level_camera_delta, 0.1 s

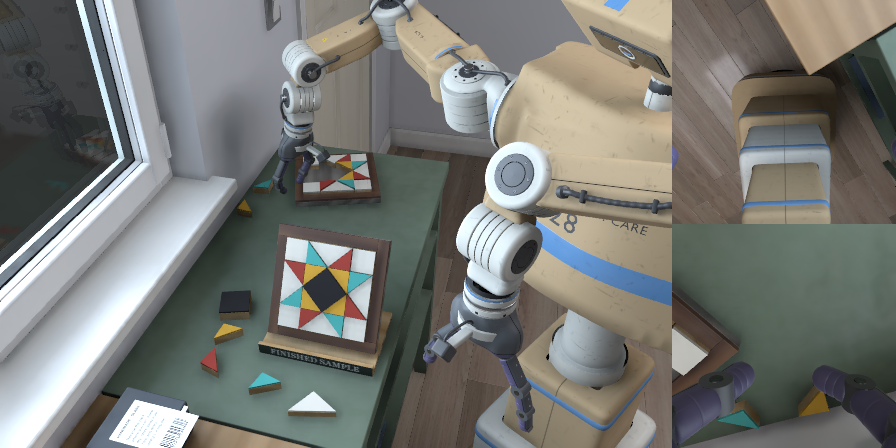R -123 795 1213, -16 98 13, -66 -1 -76, 35, tips 0 -26 146, 0 25 146. L 159 657 522, 0 100 0, -69 0 73, 126, tips 0 75 146, 0 -74 147. Base. Camera 1730, -2 60 80, 100 3 0

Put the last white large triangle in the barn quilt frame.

R460497447500505500501t500500500i500501500 L499500500500500500500 B500500500
